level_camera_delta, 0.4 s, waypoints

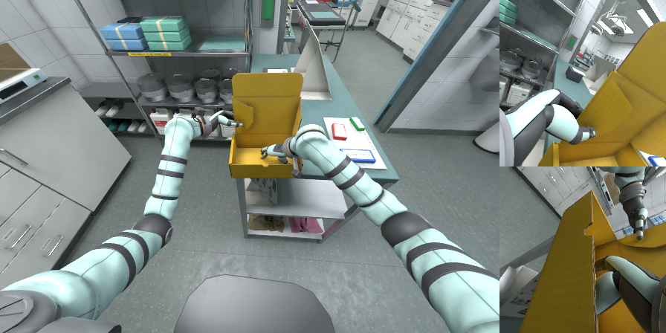R 86 472 399, 12 96 24, -86 -2 51, 81, tips 12 -11 102, 18 91 103, 4 90 105. L -36 355 485, 97 26 -1, 1 -8 -100, 6, tips 12 -25 105, 18 -43 105, 3 -44 105. Base. Camera 1344, -1 78 62, 100 2 0

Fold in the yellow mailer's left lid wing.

R501510500499501501493t505506501i500503497m501495502 L488501498500500500503t500501500i500498500m500498500 B500499500
